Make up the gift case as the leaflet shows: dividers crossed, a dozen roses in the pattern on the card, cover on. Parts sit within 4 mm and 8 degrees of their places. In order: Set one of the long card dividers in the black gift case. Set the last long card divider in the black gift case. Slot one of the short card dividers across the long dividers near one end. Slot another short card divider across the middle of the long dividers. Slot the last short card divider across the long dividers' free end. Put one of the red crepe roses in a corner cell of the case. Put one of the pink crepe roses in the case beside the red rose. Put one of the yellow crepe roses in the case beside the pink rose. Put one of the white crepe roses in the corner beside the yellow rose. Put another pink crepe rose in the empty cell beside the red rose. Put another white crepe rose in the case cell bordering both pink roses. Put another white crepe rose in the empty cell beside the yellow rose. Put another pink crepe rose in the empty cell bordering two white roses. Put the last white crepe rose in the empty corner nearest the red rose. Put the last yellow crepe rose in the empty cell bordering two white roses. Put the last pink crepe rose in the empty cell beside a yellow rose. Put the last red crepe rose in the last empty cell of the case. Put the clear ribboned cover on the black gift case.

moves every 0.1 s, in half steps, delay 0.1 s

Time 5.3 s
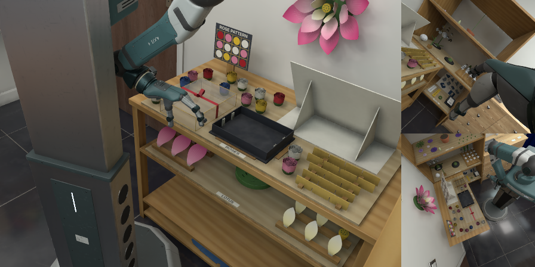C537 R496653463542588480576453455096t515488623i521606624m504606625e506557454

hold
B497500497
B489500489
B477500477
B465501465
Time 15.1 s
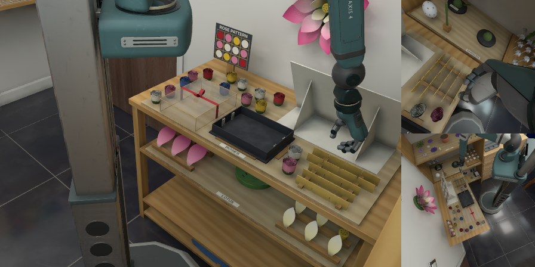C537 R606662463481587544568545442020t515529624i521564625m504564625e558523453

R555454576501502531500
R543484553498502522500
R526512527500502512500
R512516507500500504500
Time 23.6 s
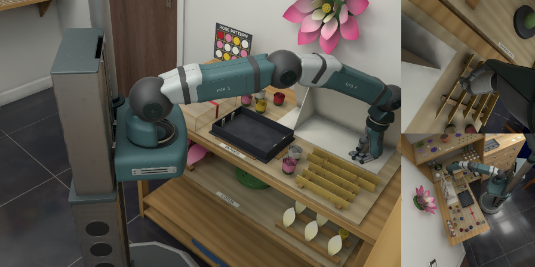C537 R634694490455577545545563437000t536557615i521547620m505546618e557611467

Rt503502498
Rt503501499
Rt503500499
Rt503500499
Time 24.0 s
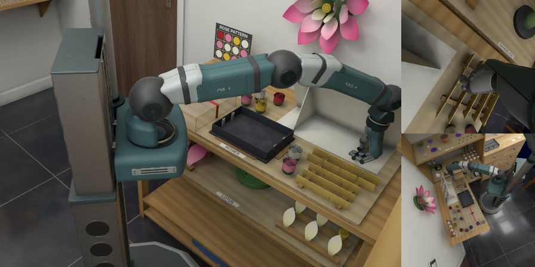C537 R634694490455577545545563437000t540560613i520545620m505546618e557611467

Rt503500499
hold
hold
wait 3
R496510500t500499501
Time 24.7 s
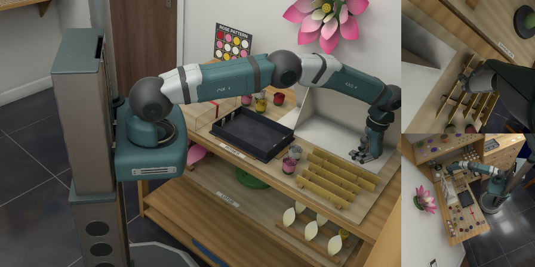C537 R634694490455577545545563437000t544560612i520545620m505546618e557611467

R493522500
R487542502
R486556504
R487556502500498500500
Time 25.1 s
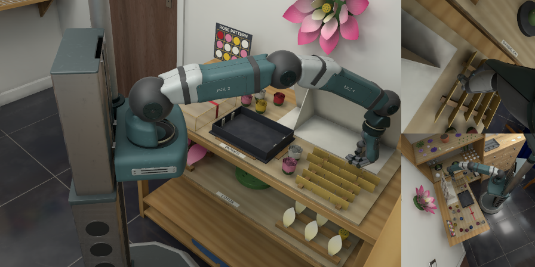C537 R632700490455577545545563437000t544559613i520545620m505546618e557611467

R495546501
R499534502
R502524504
R503512502
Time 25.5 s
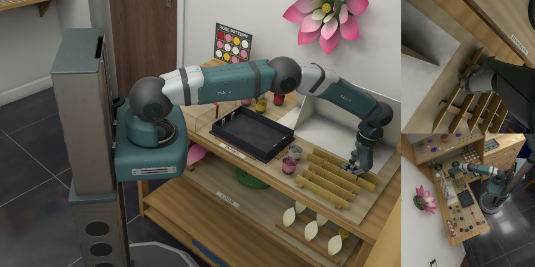C537 R631709491455577545546563438000t544559613i520545620m505546618e558616467

hold
hold
hold
hold
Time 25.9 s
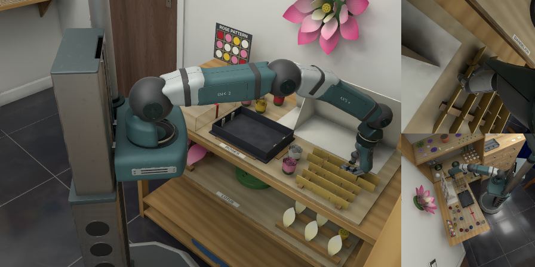C537 R631710491455577545546563438000t544559613i520545620m505546618e558617468

Rt494500502
hold
Rt494500502
Rt494499502
Rt493499502
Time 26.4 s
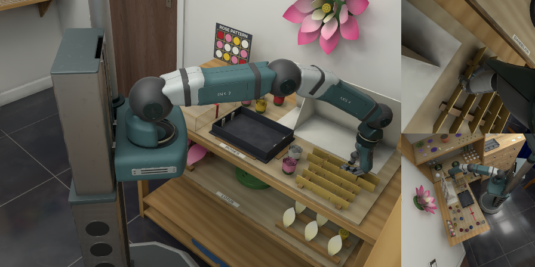C537 R631710491455577545546563438000t539558614i520545620m505546618e558617468

Rt493498502i501501499
Rt493498502i501501500
Rt494498502
Rt495498502
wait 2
R500484500
R500466500
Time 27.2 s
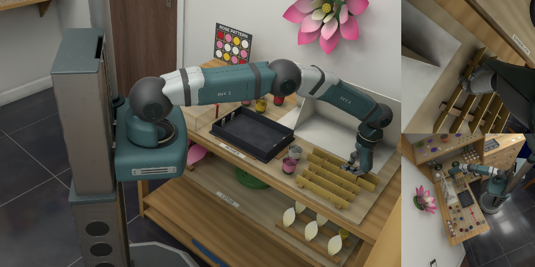C537 R631710491455577545546563438000t538557615i521546620m505546618e558617468

R500438500
R495422504
R474426513500502500500
R446444524499504502500
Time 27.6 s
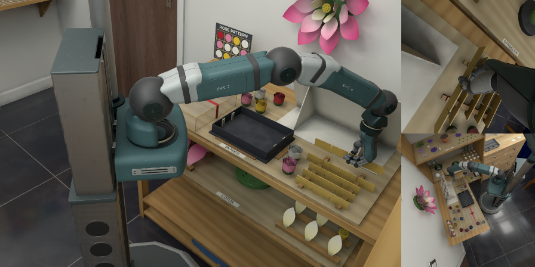C537 R630697491455577545546563437000t538557615i521546620m505546618e556609467

R421468535498504503500
R407486543497506505500
R400496548497506505500
R398498547497504505500
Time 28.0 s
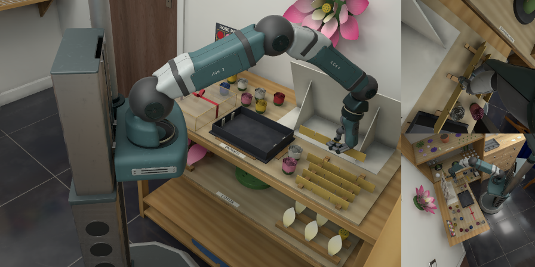C537 R614691499456577546542563435000t538557615i521546620m505546618e548590471

R396500546497502505500
R398500547495502504500
R398498547495502504500
R399498545495500504500
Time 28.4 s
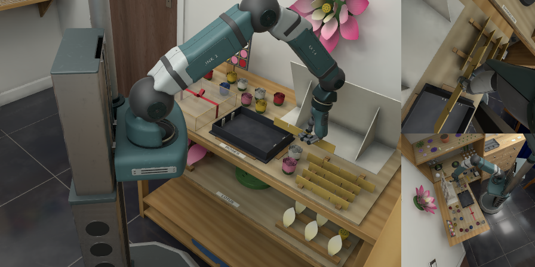C537 R595691508455577545539562432000t538557615i521546620m505546618e538578477

R399498545495498504500
R401498546495498504500
R401498546494496503500
R401500546494496503500
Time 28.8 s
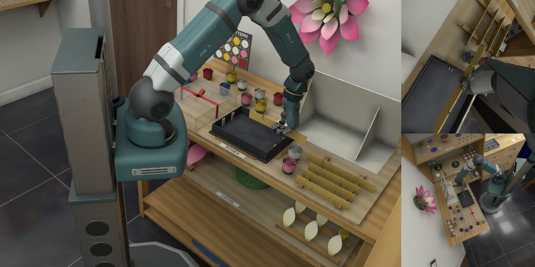C537 R571691519453578542538561430000t538557615i521546620m505546618e528570483

R407502543494494503500
R418506537495494501500
R449514523
R476520509497498501500
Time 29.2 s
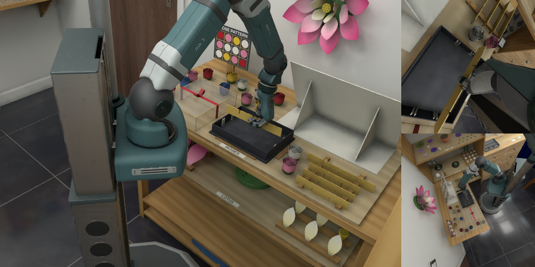C537 R553691528451579537540559429000t538557615i521546620m505546618e519566489

R496516500499498502500
hold
hold
hold
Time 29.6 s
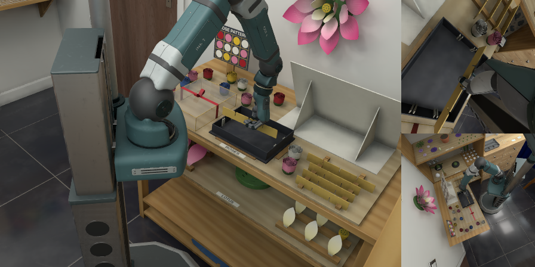C537 R550694529450579536540558429000t538557615i521546620m505546618e519568491

hold
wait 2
R504504498500502500500
R505510496
R506514494499502502500
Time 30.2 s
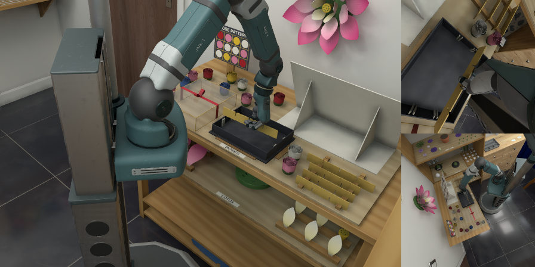C537 R551695529450579536540558429000t538557615i521546620m505546618e520568491

R505512496499502502500
R502510497
R501510498500502500500
R498508499
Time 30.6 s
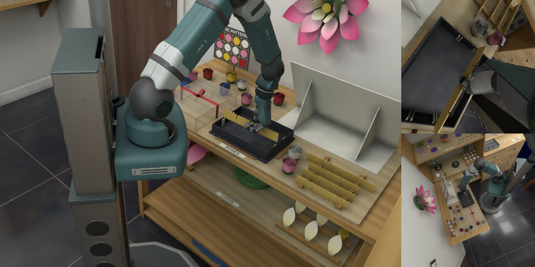C537 R551697528450578536539558428000t538557615i521546620m505546618e521569491

R499508502
R496508502
R496508502500498500500
R497506501
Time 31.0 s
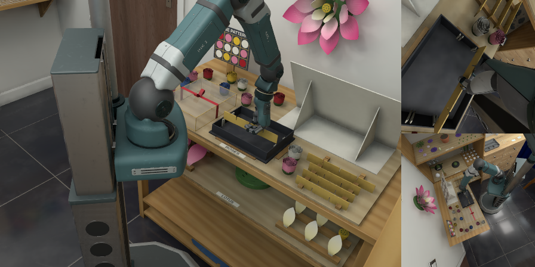C537 R551699528450579536539558428000t538557615i521546620m505546618e522570492

R499504502
R500506500
R501510498
R501518498
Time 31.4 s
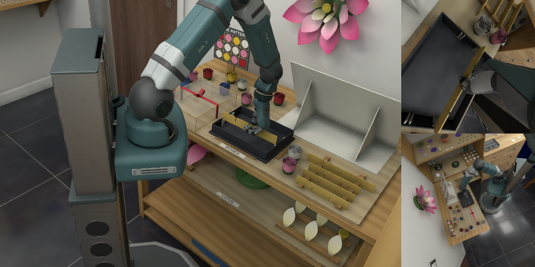C537 R551701528450579536539558428000t538557615i521546620m505546618e522571493

R501526498
R501530498
R500528500
R500518500
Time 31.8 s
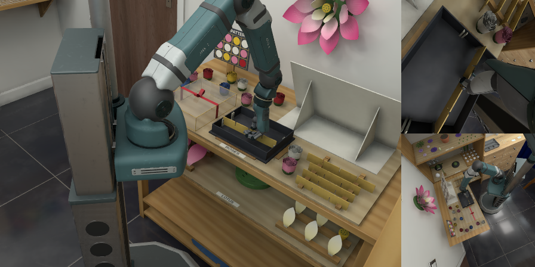C537 R551705528449578536539558428000t538557615i521546620m505546618e524574494

hold
hold
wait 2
Rt504489504
hold
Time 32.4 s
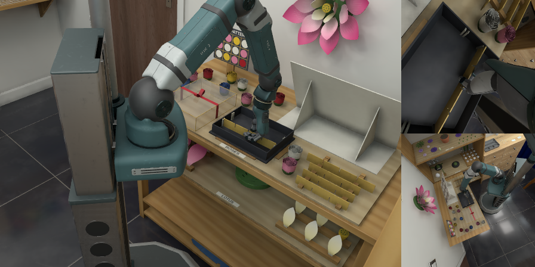C537 R551708528450578536539558428000t538557616i521546620m505546618e525576495

Rt504489504
Rt503493502
Rt504499500
Rt504502498
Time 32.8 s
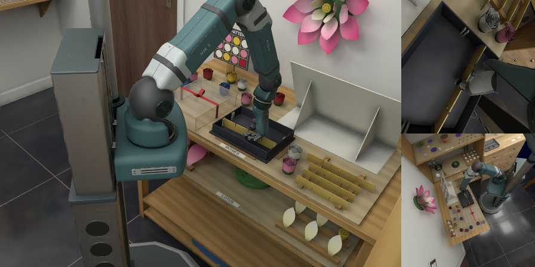C537 R551708528450578536539558428000t542546620i521546620m505546618e525576495

Rt505503498
Rt505503498
Rt505502498
Rt505501498
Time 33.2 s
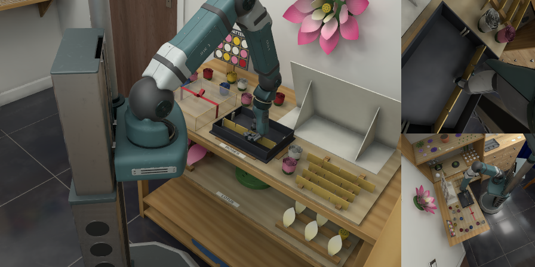C537 R551707528450578536539558428000t549547618i521546620m505546618e525576495

Rt505501498
hold
R500498500
R500488500
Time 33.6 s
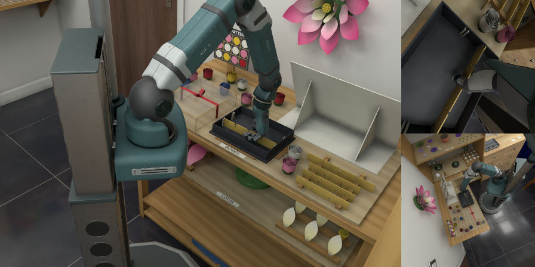C537 R551707528450578536539558428000t555548616i521546620m505546618e525576495

R498476499
R498458499
R498446499
R500450500t497500501
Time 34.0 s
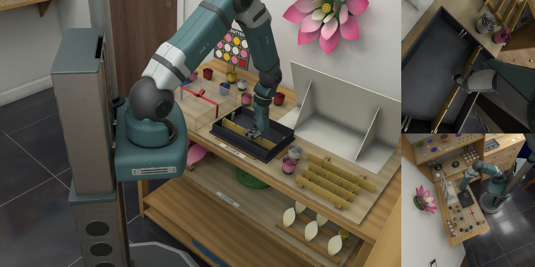C537 R551703528450579536539558428000t555548615i521546620m505546618e523572493

R500466500t495500501
R501484498
R501494498t497500501
hold
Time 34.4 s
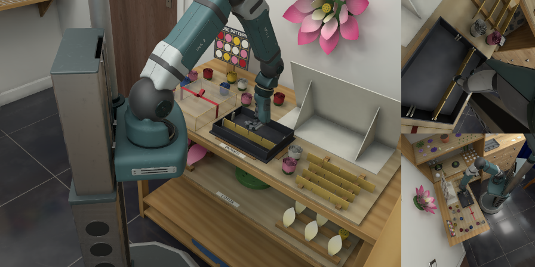C537 R551695528450579536539558428000t551549616i521546620m505546618e520568491

R500500500
Rt500501500
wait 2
R501488498t498500500
R508478495500502500500
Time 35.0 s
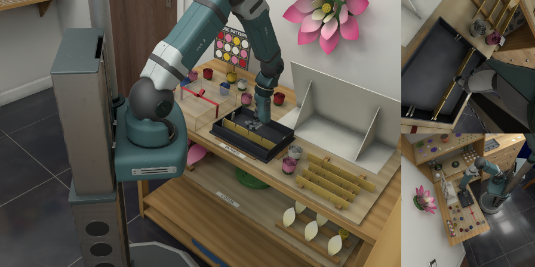C537 R551695528450578536539558428000t550549617i521546620m505546618e520568491

R529476482503502499500
R552484468504504500500
R574492453504504500500
R585498446505504499500
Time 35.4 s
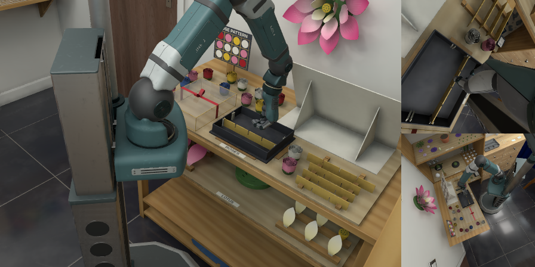C537 R558691523451578538538559429000t548549617i521546620m505546618e521566487

R589500443506504497500
R588500445506504497500
R588500445506502497500
R590500446
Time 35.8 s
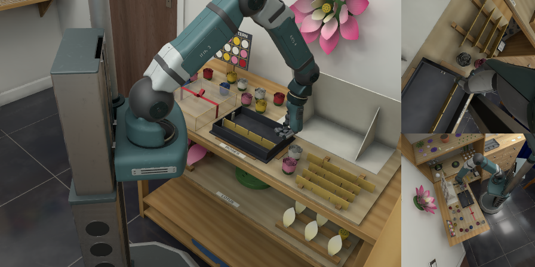C537 R575690513452577543537561430000t548549617i521546620m505546618e530570480

R590500446505500496500
R590500446505498496500
R590500446505498496500
R590502446505496496500
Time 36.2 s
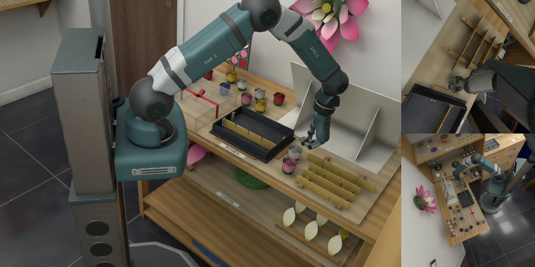C537 R594690501454576545538563432000t548549617i521546620m505546618e538576473

R590502446504496493500
R590504446504494493500
R586514448503494495500
R576528454502494497500
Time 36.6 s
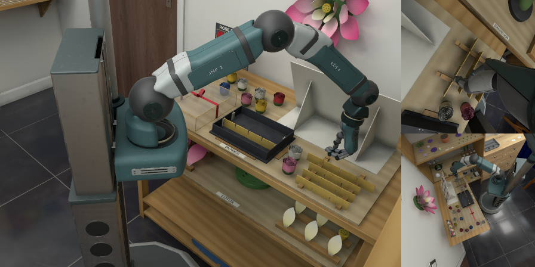C537 R615691488455577546543564436000t548549617i521546620m505546618e547586466

R548534470502496497500
R521532487
R505518499
R502508501
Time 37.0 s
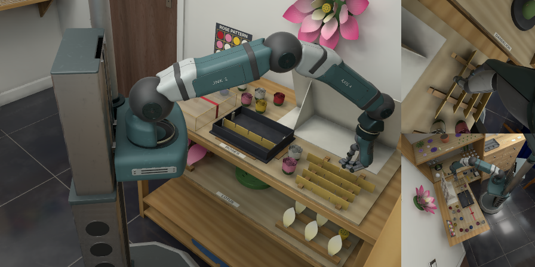C537 R624697482455577545546564438000t548549617i521546620m505546618e553598463

hold
hold
Rt496511495i499499500
hold
hold
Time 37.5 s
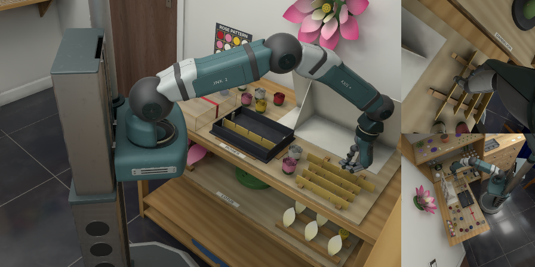C537 R624698482455577545546564438000t547551616i521546620m505546618e554598463

Rt499503498
hold
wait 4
R498514499t500499501
R497530498
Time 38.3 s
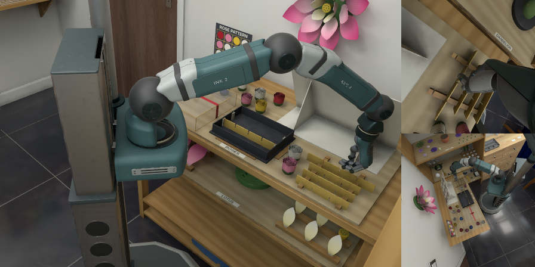C537 R624698482455577545546564438000t544560612i520546620m505546618e553598463

R497546498
R498552499501500498500
R500546500
R503532502
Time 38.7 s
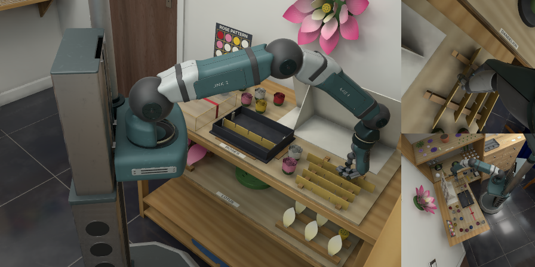C537 R624705482455577545546564438000t544559613i520546620m505546618e555603463

R501516503
hold
R500500500500500500500
hold
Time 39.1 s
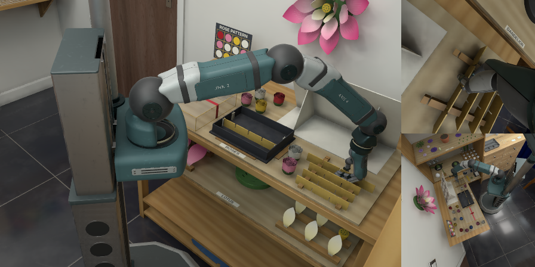C537 R624711482455577545546563438000t544559613i520546620m505546618e556605464

hold
Rt494500501
hold
Rt494500501
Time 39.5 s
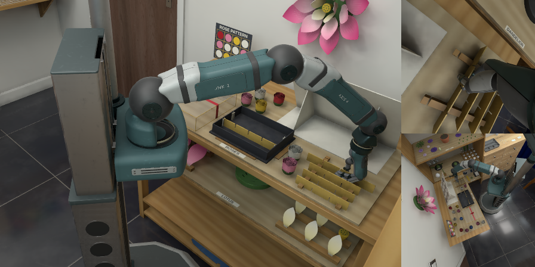C537 R624711482455577545546563438000t543559613i520546620m505546618e556606463

Rt494499502i500499499
Rt494500501
Rt494501501
Rt494502501
hold
R498500499t495501500i500498499
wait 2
R498486499
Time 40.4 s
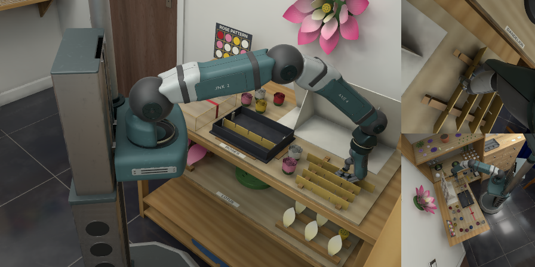C537 R624710483455577545546563438000t538559614i520546620m505546618e556606464

R498466499
R499438497
R497422501
R484428516
